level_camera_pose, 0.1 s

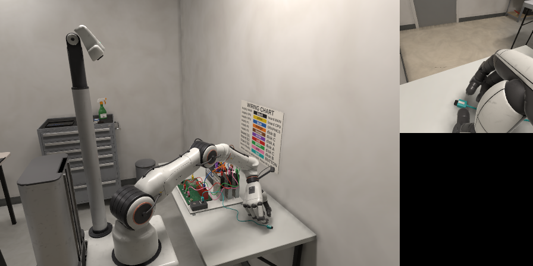R 337 778 1056, 43 87 -22, -44 0 -90, 16, tips 24 40 155, 24 93 157, 9 62 105, -14 57 94, -30 55 85. Base. Camera 814, 0 29 96, 100 1 0
R584694514543587478456500410016t500500500i500500500m500500500r500500500l500500500 B500500500

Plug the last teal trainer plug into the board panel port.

R584699511543588478456500410015t500501500m500500499
